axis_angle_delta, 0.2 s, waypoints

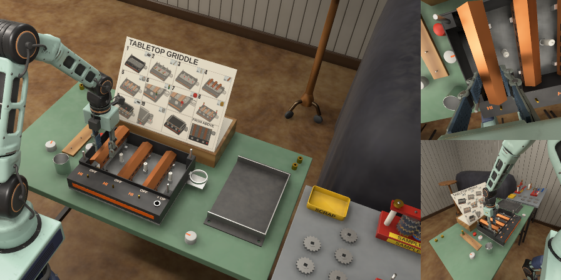R 458 -22 104, -1 0 -100, -4 -100 0, 40. Base. Camera -466 -659 1241, 69 20 -70, 35 -93 8

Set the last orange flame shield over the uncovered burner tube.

position: -0.1 0.0 -1.7; rotation: -0.07 -0.89 0.45 0.1; gripper: 3.6
